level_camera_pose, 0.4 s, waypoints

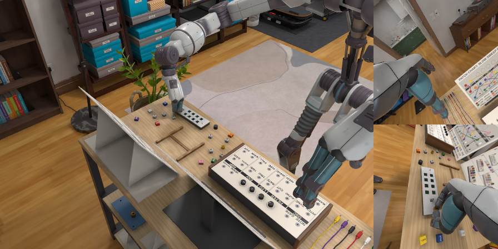R -58 913 1166, -3 98 19, 21 19 -96, 4, tips 24 39 133, 27 72 136, 9 54 92. L 263 453 369, 0 100 0, 86 0 52, 119, tips 22 14 152, 30 -130 154, 6 -130 154. Base. Camera 936, -1 66 75, 100 1 0
R486728542497598519521519404004t500500500i500500500m500500500 L566613342500600500586500552119t500500500i500500500m500500500 B500500500

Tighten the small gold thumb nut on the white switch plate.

R486728542507598517465519408000t501508498i501493497m500500494 B500501500
